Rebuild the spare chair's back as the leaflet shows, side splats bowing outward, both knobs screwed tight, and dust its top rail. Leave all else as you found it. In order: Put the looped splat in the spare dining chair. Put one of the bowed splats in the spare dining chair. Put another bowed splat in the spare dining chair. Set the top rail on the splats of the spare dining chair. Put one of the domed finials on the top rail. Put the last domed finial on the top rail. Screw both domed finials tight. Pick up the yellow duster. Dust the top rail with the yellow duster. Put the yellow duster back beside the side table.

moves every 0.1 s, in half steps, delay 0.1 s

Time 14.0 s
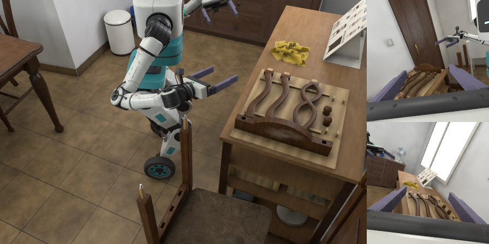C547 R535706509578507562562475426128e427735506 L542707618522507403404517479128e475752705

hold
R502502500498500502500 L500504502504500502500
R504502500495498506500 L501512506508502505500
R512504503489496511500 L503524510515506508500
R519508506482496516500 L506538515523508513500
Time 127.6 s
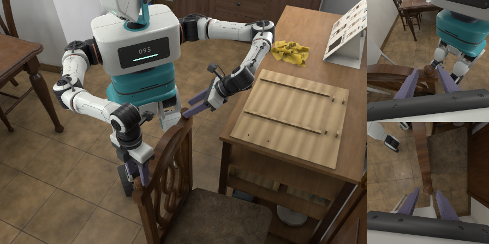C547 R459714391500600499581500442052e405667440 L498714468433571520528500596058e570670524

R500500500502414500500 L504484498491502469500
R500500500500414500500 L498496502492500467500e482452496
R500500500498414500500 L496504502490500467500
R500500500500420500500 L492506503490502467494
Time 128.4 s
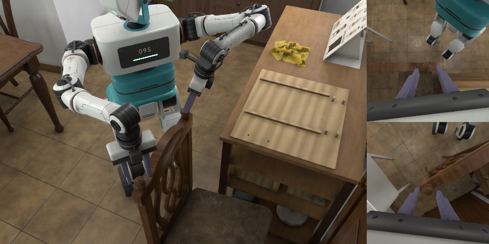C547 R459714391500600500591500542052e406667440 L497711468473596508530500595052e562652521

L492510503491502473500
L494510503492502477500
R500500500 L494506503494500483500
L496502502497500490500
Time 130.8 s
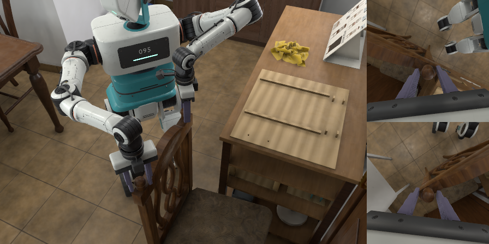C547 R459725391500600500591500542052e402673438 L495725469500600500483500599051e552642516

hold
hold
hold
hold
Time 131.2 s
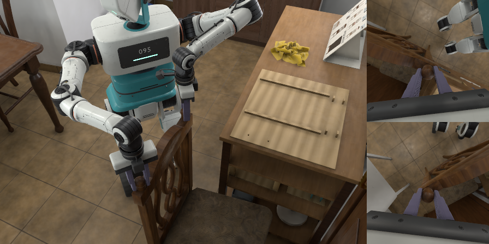C547 R459725391500600500591500542035e402673438 L495725469500600500483500599036e551642516

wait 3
R498500498
hold
hold
R498500498500546500500 L500500500500546500500
R498500498500592500500 L500500500498592500500
R498500498500608500500 L500500500500606500500e513526491
R496500498500610500500 L500500500500608500500
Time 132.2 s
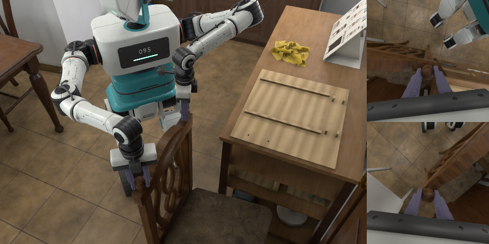C547 R459725391500600500600500509035e402673438 L495725469500600500518500598036e553645515

R496500498500610500500 L500500502500608500500
R496500498500610500500 L500500502500608500500e511522495
R496500498500610500500 L502500502500608500500
R496500498500610500500 L502500504500608500500
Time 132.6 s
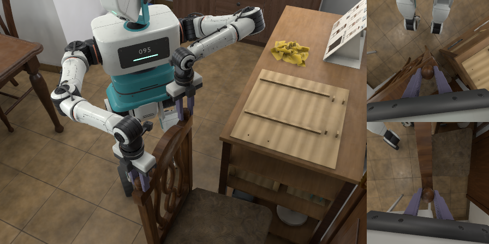C547 R459725391500600500574500433035e402673438 L495725469500600500585500553036e555651513

R494500497500610500500 L502500504500608500500e510522497
R494500499500610500500 L504500504500608500500
R494500499500610500500 L504500504500608500500
R494500499502610500500 L506500505502606500500e508520497
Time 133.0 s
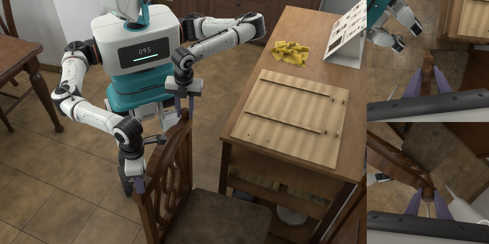C547 R459725391500600500500500400035e402673438 L494725468500600499596500472036e557656511

R494500499502610500500 L506500505502606500500
R494500499500610500500 L508500503500608500500
R496498502502610500500 L508500503500608498500e506518499
R496498502502610500500 L508500503500608498500e500514496
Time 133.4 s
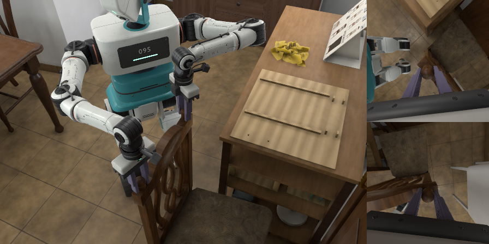C547 R459725390500600499426500433035e402673438 L494725469499600499544500410036e558661510

R496498502502610500500 L508500501500606498500e502516496
R496498502502610500500 L508500501500606498500e502516496
R496498502500610500500 L508500499498608498500e502518496
R498498502500608500500 L508500499498608498500e502518496
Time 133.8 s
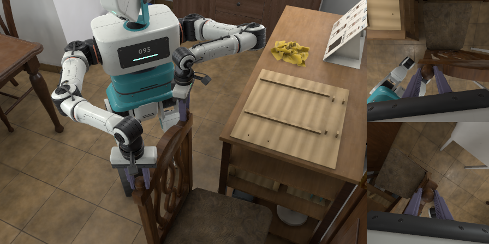C547 R459725390500600500402500521035e403674438 L494725469499600500454500411036e558666509

R498498502500608500500 L508500497498606498500e504516498
R498498502500610500500 L506500497498606498500e500514496
R498498502500610500500 L506500497498608500500
R498498500500610500500 L506500497498608500500
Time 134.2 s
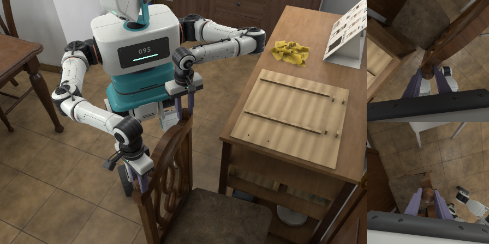C547 R459725390500600500441500580035e403674438 L494725470500600501407500464036e558669508

R498498500500610500500 L504498496498606500500e500510498
R498498500500602500500 L504498496498600500500
R498498500500564500500 L502498496498562500500
hold
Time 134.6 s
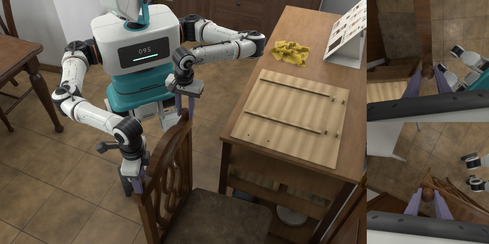C547 R459725391500600500517500598035e403674438 L495725469500600501410500543036e558672507

hold
hold
R498498498500504500510 L502498496498502500510
R498498498500500500500 L502498496498498500500
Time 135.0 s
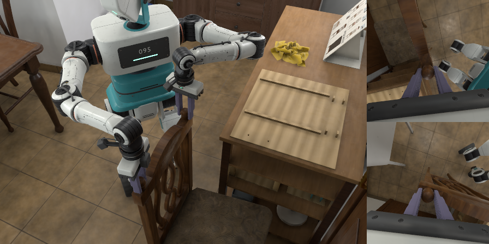C547 R459725391500600500527500596035e403674438 L495725469500600500414500551036e558672507

R498498498500460500500 L502498496500458500500
R498498498500414500500 L502498496500412500500
R498498500500394500500 L498500500500394500500e503484506
R502500502500392498500 L498500502500392500500
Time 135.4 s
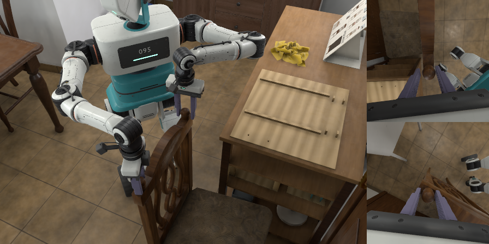C547 R458725390500600500496500600045e403674438 L495725469500600500402500521046e558672507

R502500500500392498500 L500500500500392500500e499478506
R500500500500392500500 L500500500500392500500
R500500500498392500500 L500500500500392500500
R500500500500392500500 L500500500500394500500
